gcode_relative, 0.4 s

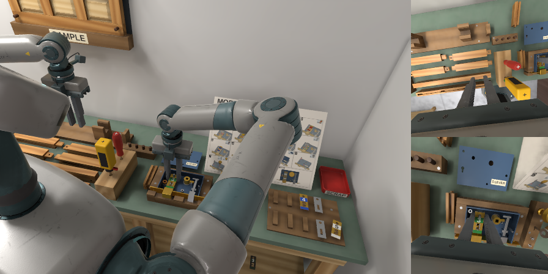R 520 59 54, -1 0 -100, 28 -96 0, 27. L 426 385 231, -1 0 -100, 28 -96 0, 24. Base. Camera -41 -332 805, 69 34 -64, 47 -88 5

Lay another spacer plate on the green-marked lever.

T1 G91 G1 X0.3 Y-0.1 Z2.5 A0.0 B0.0 C0.0 S42.5
